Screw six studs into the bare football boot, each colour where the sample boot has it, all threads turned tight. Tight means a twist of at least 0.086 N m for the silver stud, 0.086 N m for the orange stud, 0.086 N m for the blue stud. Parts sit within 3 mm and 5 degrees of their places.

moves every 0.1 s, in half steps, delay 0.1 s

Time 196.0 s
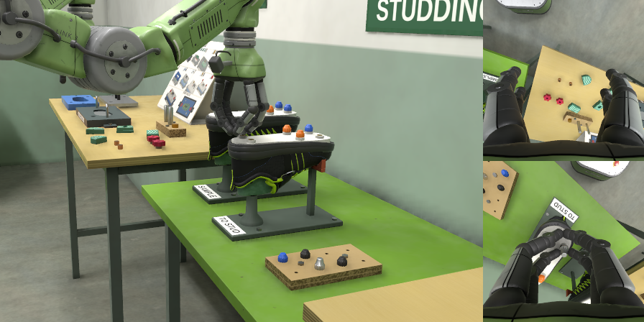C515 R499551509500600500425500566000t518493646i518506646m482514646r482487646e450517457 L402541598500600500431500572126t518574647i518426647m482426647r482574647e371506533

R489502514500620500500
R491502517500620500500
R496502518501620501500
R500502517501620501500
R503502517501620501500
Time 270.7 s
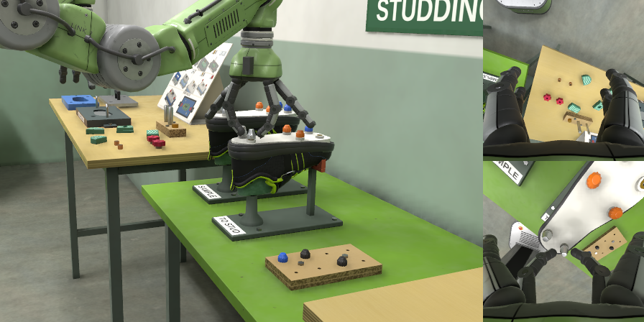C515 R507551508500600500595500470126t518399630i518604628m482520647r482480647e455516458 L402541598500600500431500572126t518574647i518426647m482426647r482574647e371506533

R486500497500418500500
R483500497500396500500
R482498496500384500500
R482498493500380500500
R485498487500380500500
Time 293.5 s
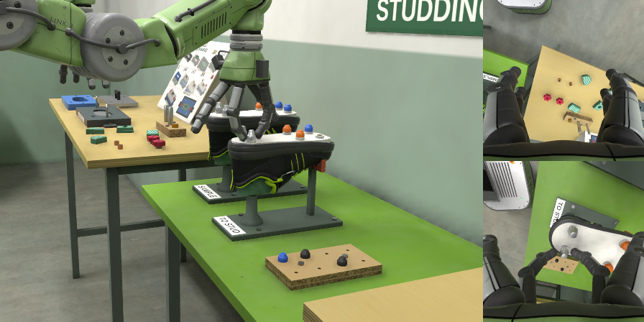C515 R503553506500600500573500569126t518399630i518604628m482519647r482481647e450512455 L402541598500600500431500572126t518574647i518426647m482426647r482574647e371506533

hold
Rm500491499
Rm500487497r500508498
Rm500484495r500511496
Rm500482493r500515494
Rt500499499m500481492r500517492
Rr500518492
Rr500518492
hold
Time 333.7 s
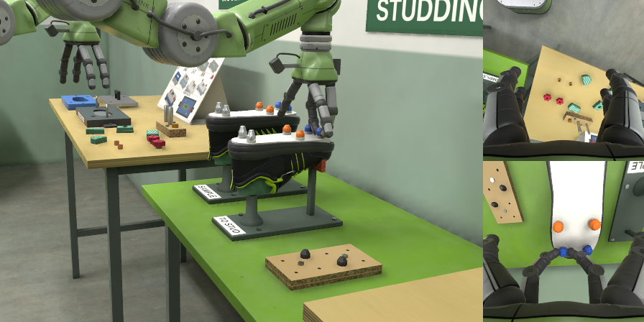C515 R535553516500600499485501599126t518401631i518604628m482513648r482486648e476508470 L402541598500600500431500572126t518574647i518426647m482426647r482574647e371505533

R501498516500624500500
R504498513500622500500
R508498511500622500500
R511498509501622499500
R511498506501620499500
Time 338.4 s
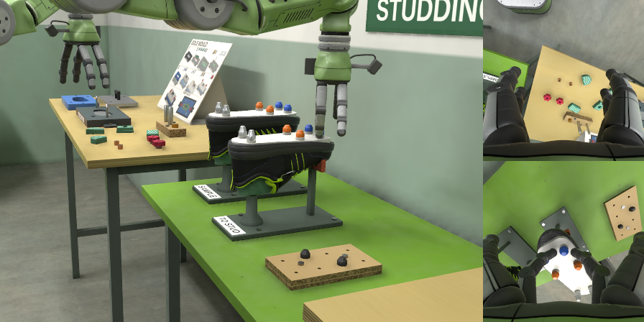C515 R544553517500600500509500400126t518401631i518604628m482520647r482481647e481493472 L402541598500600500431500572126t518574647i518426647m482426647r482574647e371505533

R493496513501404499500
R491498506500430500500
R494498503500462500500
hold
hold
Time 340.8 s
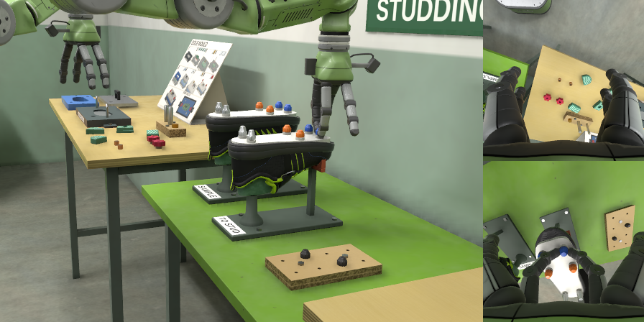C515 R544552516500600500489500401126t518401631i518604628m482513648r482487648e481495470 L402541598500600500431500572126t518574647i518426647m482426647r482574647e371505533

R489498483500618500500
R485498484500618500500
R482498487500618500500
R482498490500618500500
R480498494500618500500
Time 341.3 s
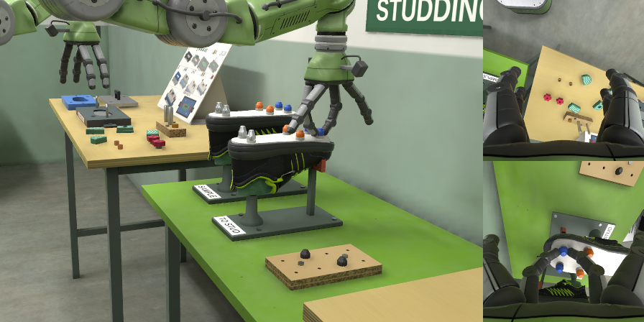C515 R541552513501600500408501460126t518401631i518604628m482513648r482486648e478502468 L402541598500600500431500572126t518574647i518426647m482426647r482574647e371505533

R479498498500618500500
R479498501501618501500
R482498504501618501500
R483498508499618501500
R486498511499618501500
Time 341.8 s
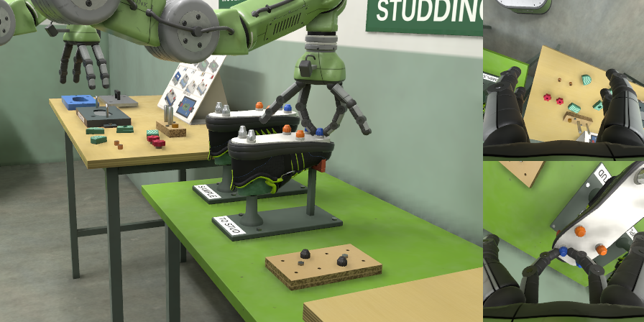C515 R537553513500600500420500560126t518401631i518604628m482513648r482486648e476507468 L402541598500600500431500572126t518574647i518426647m482426647r482574647e371505533

R487498513500618500500
R491498514500618500500
R494498514500618500500
R499498516500618500500
R503498514500618500500
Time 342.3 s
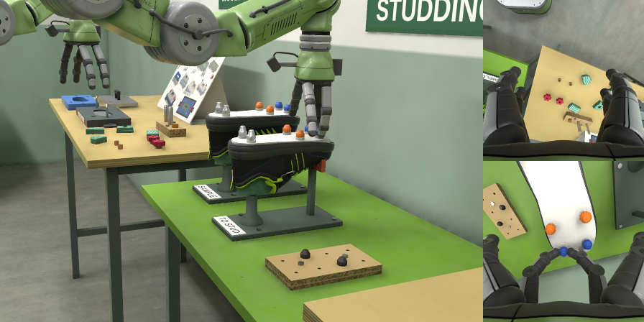C515 R535553517500600499512501599126t518401631i518604628m482513648r482486648e476507471 L402541598500600500431500572126t518574647i518426647m482426647r482574647e371505533

R506498511501618499500
R507498510501620499500
R511498509500620500500
R511498506501614501500
R510498501501594499500
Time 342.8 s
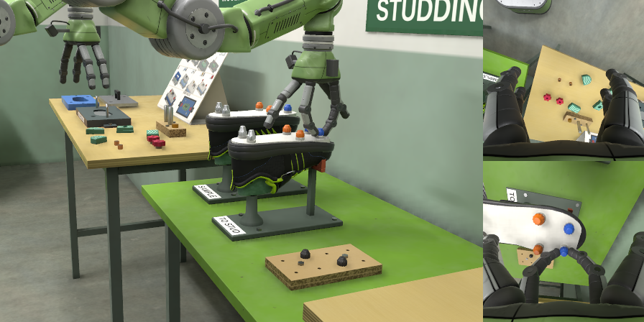C515 R538553521499600499592501538126t518401631i518604628m482514648r482487647e479504474 L402541598500600500431500572126t518574647i518426647m482426647r482574647e371505533

R507498499501570499500
R503498497500540500500
hold
hold
hold
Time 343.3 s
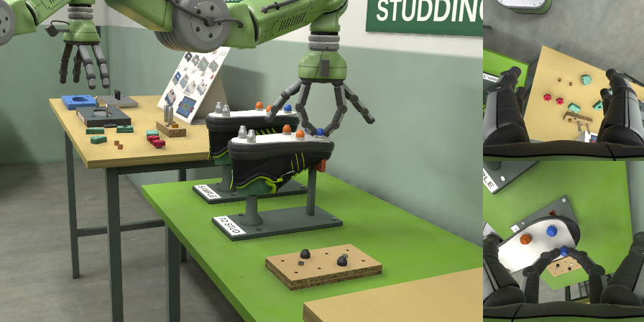C515 R540553521500600500600500496126t518401631i518604628m482514648r482487647e480503474 L402541598500600500431500572126t518574647i518426647m482426647r482574647e371505533

Rm500506500r500492500
Rm500509500r500489500
Rm500511500r500490499
Rm500507500r500494500
Rm500500499r500501500
Rm500496499
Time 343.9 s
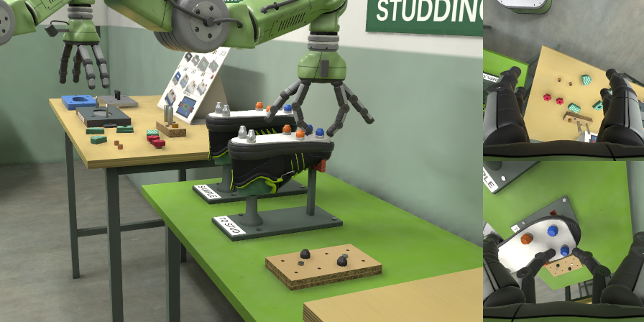C515 R539553521500600500600500497126t518401631i518604628m482524648r482478647e480503474 L402541598500600500431500572126t518574647i518426647m482426647r482574647e371505533

R499498499
hold
Rm500499499
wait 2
R494498497500478500500
R492498497500454500500
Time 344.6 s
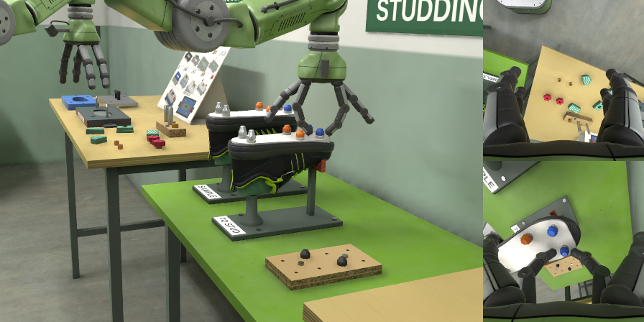C515 R540553521500600500600500498126t518401631i518604628m482519646r482480647e480503474 L402541598500600500431500572126t518574647i518426647m482426647r482574647e371505533

R487498496500426500500
R483498491500406500500
R483498489500396500500
R485498487500394500500
R489498486500394500500
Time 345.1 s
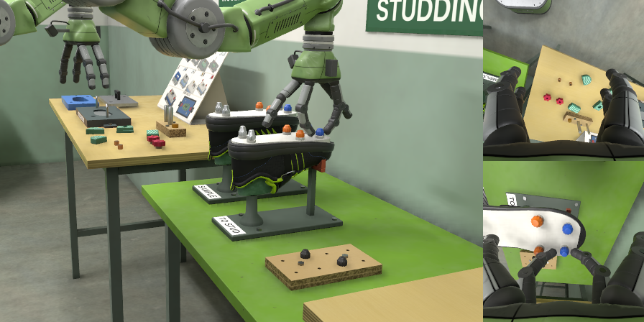C515 R537553520500600500575500566126t518401631i518604628m482519646r482480647e477506472 L402541598500600500431500572126t518574647i518426647m482426647r482574647e371505533

R490498484500392500500
R493500482500392500500
R496500482499392501500
R500500480499394501500
R502498482500396500500
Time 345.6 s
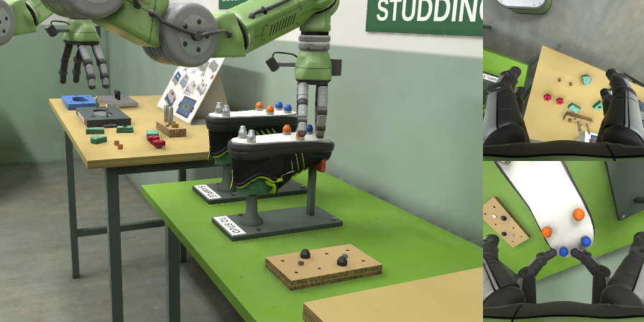C515 R535553516500600500489500599126t518401631i518604628m482519646r482480647e476508470 L402541598500600500431500572126t518574647i518426647m482426647r482574647e371505533

R503500486500414500500
R501498490500438500500
R500500494500466500500
hold
R500498497500498500500
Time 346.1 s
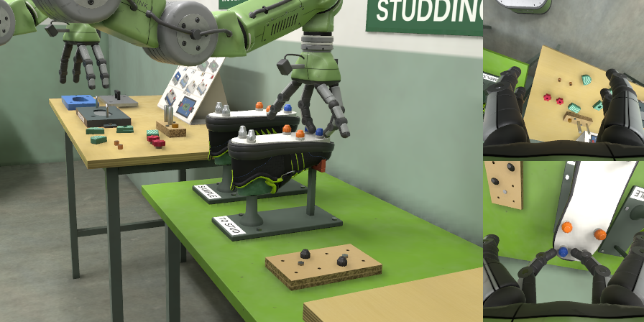C515 R536553514500600500437500578126t518401631i518604628m482519646r482480647e476507468 L402541598500600500431500572126t518574647i518426647m482426647r482574647e371505533

hold
hold
Rm500491500r500509500
Rm500490500r500510500
hold
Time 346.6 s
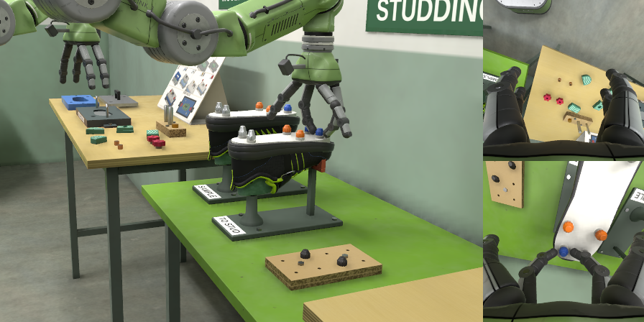C515 R536553514500600500437500578126t518401631i518604628m482515647r482485648e476507468 L402541598500600500431500572126t518574647i518426647m482426647r482574647e371505533

Rm500493500r500508499
Rm500489498r500512497
Rm500486497r500516495
Rm500484494r500519492
Rm500481492
Rm500482492
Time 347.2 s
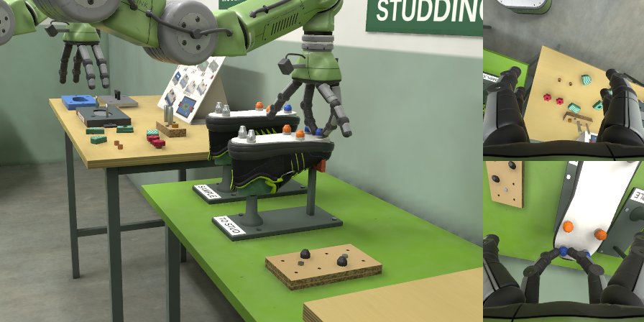C515 R536552514500600500437500578126t518401631i518604628m482513649r482486649e476507468 L402541598500600500431500572126t518574647i518426647m482426647r482574647e371505533

hold
hold
R496500501500522500500
R493500504500548500500
R493500510500576500500
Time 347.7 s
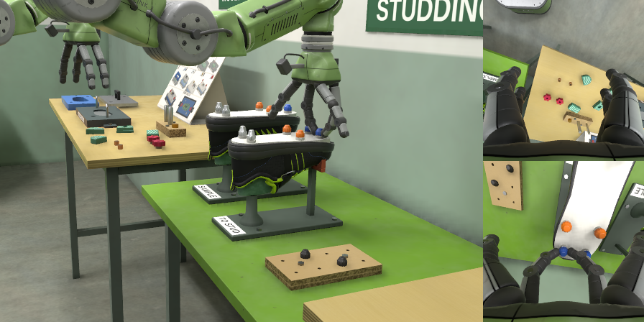C515 R536553514500600500450500586126t518401631i518604628m482513648r482486649e476507469 L402541598500600500431500572126t518574647i518426647m482426647r482574647e371505533

R493500513500598500500
R496500516500608500500
R499500516500610500500
R503500514501612501500
R504500513501612501500
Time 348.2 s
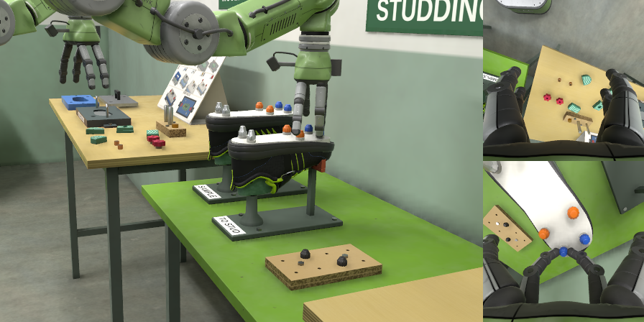C515 R535553519500600500538500592126t518401631i518604628m482513648r482486648e476507472 L402541598500600500431500572126t518574647i518426647m482426647r482574647e371505533

R508500509500612500500
R513500507500608500500
R513500501500590500500
R511498494500566500500m500495498r500504498
R507498490501536499500m500493496r500505497
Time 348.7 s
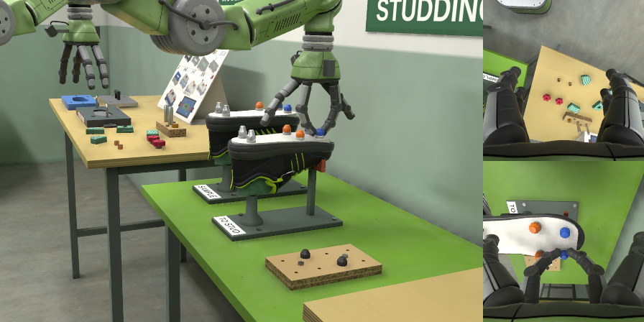C515 R537553523499600500594501534126t518401631i518604628m482513648r482489647e479504474 L402541599500600500431500572126t518574647i518426647m482426647r482574647e371505533

R504498487501514499500m500491495r500506496
Rm500489494r500508495
R503498489499502499500m500485493r500509495
Rm500483493r500510496
hold
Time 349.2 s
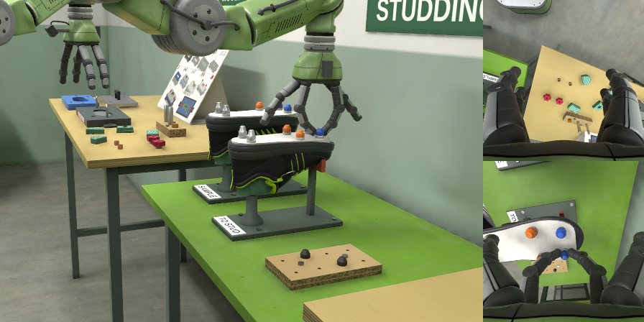C515 R538553523499600500596501528126t518401631i518604628m482513647r482489646e479504474 L402541598500600500431500572126t518574647i518426647m482426647r482574647e371505533

Rm500506500r500491500
Rm500511500r500491498
Rm500510499
Rm500509499r500492499
Rm500501500r500497501
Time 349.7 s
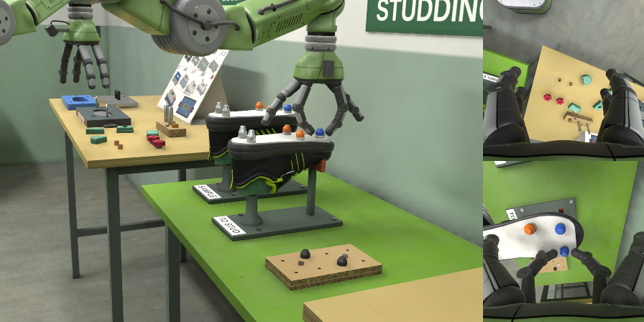C515 R538553521500600500596500527126t518401631i518604628m482523646r482480644e479504473 L402541598500600500431500572126t518574647i518426647m482426647r482574647e371505533

Rm500497501r500500502
hold
hold
hold
hold
R499498496
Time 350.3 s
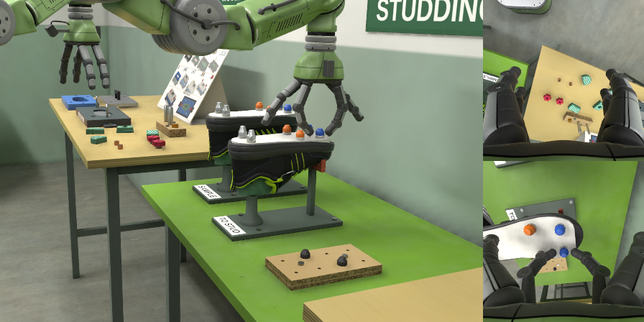C515 R538553521500600500596500528126t518401631i518604628m482520647r482480646e479504474 L402541598500600500431500572126t518574647i518426647m482426647r482574647e371505533

hold
R496498496500480500500
R489498494500444500500
R486498491500418500500
R486498489500408500500
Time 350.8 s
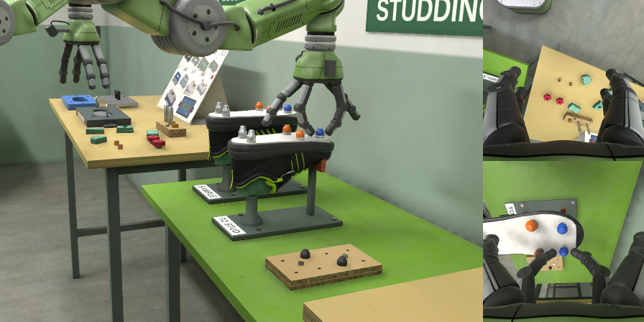C515 R537553521500600500586500551126t518401631i518604628m482520647r482480646e478505473 L402541598500600500431500572126t518574647i518426647m482426647r482574647e371505533

R489498489500428500500
R493500493500462500500
hold
hold
hold
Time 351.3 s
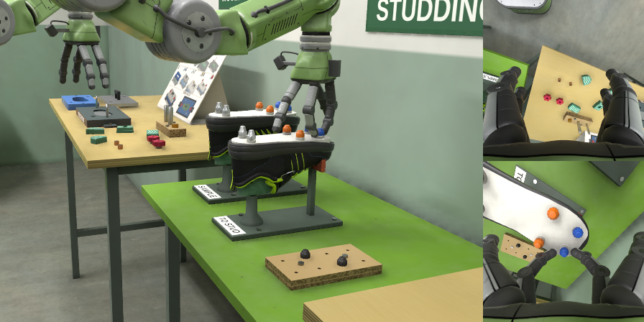C515 R536553519500600500559500581126t518401631i518604628m482520647r482480646e477507472 L402541598500600500431500572126t518574647i518426647m482426647r482574647e371505533

Rm500490500r500510501
hold
Rr500509500
Rm500492498r500506499
Rm500487496r500510497
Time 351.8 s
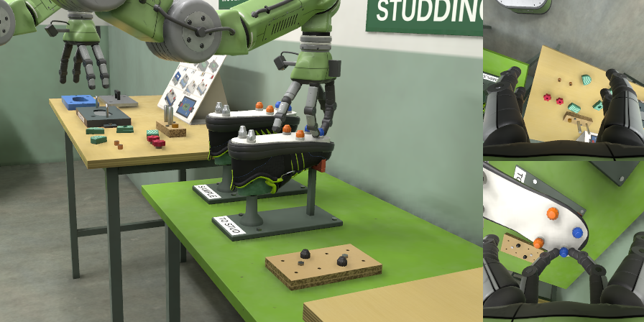C515 R536553520500600500559500581126t518401631i518604628m482514648r482486648e477506472 L402541598500600500431500572126t518574647i518426647m482426647r482574647e371505533

Rm500484495r500514496
Rm500483494r500517494
Rm500482493r500518493
Rm500481492r500519492
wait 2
R503498500500538500500
R507498504500576500500
R511498506501598501500
R510498504501594501500
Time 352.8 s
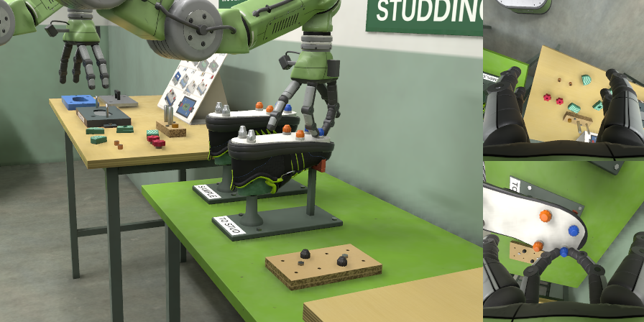C515 R537553521500600499582500557126t518401631i518604628m482514648r482487648e478505473 L402541598500600500431500572126t518574647i518426647m482426647r482574647e371505533

R507498499500562500500
hold
hold
Rm500493497r500504498
Rm500500499r500494499
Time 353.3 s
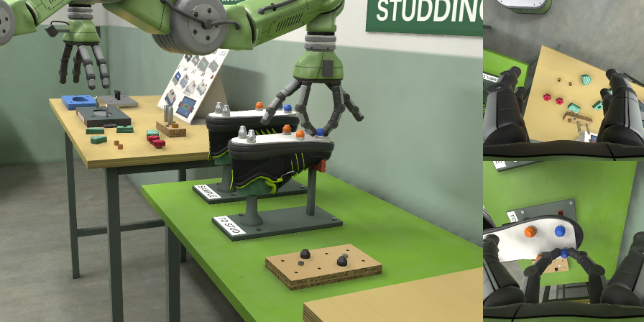C515 R538553522499600500597501526126t518401631i518604628m482514648r482488648e479504474 L402541598500600500431500572126t518574647i518426647m482426647r482574647e371505533

Rm500503499r500491499
Rm500504499r500492498
Rm500504499r500493500
Rm500502500r500499501
hold
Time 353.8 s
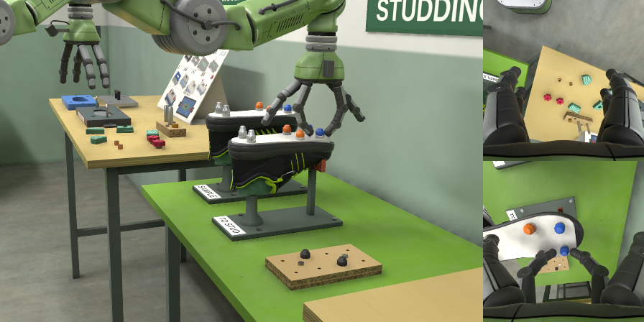C515 R538553521499600500597501525126t518401631i518604628m482519647r482479647e479504473 L402541598500600500431500572126t518574647i518426647m482426647r482574647e371505533

R497498500r500502500
Rm500500499
hold
hold
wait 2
R499486499t500522513i500460519m500541500r500459500e504504504
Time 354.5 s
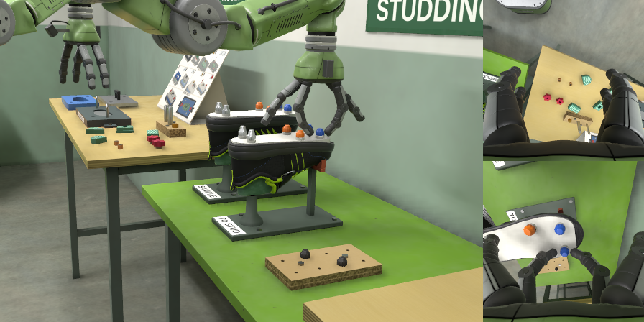C515 R538553521499600500597501525126t518401631i518604628m482519647r482481647e479504473 L402541598500600500431500572126t518574647i518426647m482426647r482574647e371505533

R497470494t500533516i500463519m500547500r500453500
R490452479t500524513i500474514m500546499r500454499
R482446456t500507504i500497503m500527497r500462495
R476460439t500497501i500503501r500484497
R472478429m500505499r500495499
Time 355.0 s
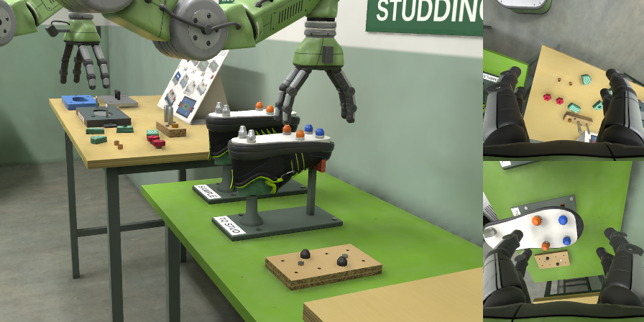C515 R536544516500600500597500525126t518428646i518573646m482571647r482427647e478507470 L402541598500600500431500572126t518574647i518426647m482426647r482574647e371505533

R471492422
R465496411
R461498398
R457498391
R458500389
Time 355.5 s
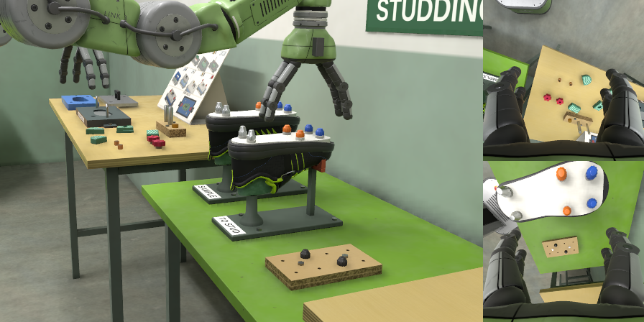C515 R528542494500600501597500525126t518426647i518574647m482574646r482425646e465508454 L402541598500600500431500572126t518574647i518426647m482426647r482574647e371505533

R458500389
R460500394
R462500402
R468500416
R476502439
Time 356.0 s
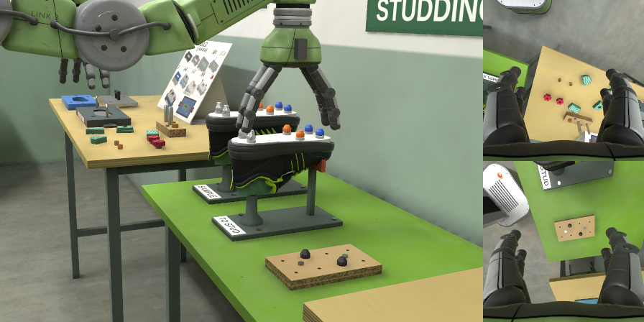C515 R519542468500600501597500525126t518426647i518574647m482574646r482426646e451507440 L402541598500600500431500572126t518574647i518426647m482426647r482574647e371505533

R483502460e479492484
R492500480e489490491 Le501502501
hold
hold
hold
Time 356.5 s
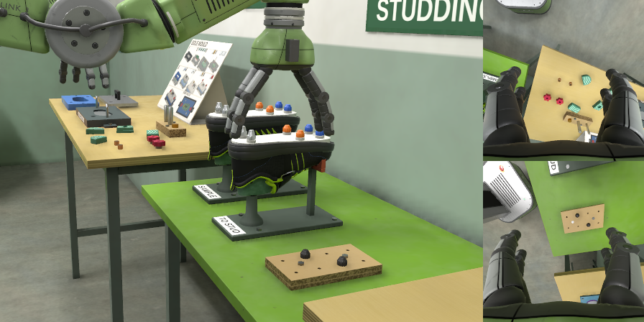C515 R516542461500600500597500525126t518426647i518574647m482574646r482426646e448506438 L402541598500600500431500572126t518574647i518426647m482426647r482574647e371505533

hold
hold
hold
hold
hold
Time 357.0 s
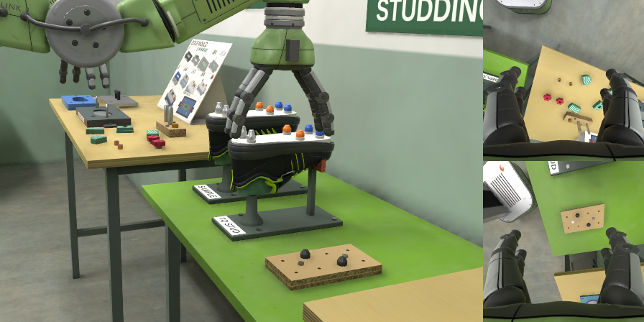C515 R516542461500600500597501525126t518426647i518574647m482574646r482426646e448506438 L402541598500600500431500572126t518574647i518426647m482426647r482574647e371505533

hold
hold
hold
hold
hold
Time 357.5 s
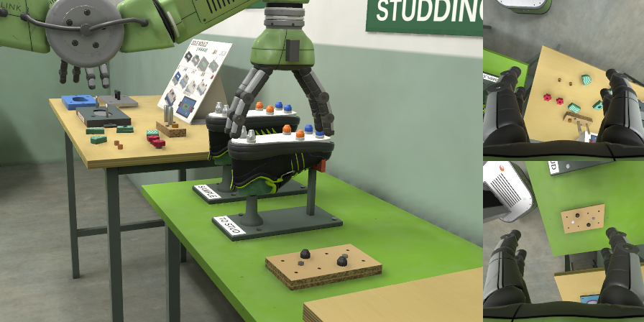C515 R516542461499600500597501525126t518426647i518574647m482574646r482426646e448506438 L402541598500600500431500572126t518574647i518426647m482426647r482574647e371505533

done
